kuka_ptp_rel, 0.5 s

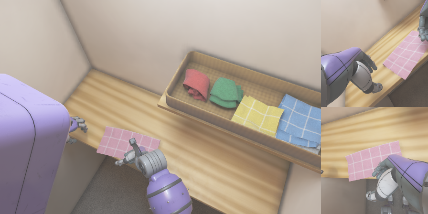R joints 35 22 -48 108 44 -74 86, 343 71 878, -42 72 -56, 74 -8 -66, 46, tips 15 16 124, 21 77 126, 4 77 125, -13 78 122. L joints -9 23 15 131 34 -64 -8, 348 272 896, 13 -3 -99, -97 20 -14, 39, tips 15 -20 124, 21 -74 125, 4 -74 126, -13 -75 122. Torso joints 505. Base. Camera 183 -213 1748, 42 26 -87, 44 -90 -5

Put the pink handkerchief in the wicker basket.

R: PTP_REL {A1 4.97, A2 -0.38, A3 -4.52, A4 -4.21, A5 4.73, A6 3.54, A7 -19.16}
R: GRIP(45.9)
L: GRIP(39.4)
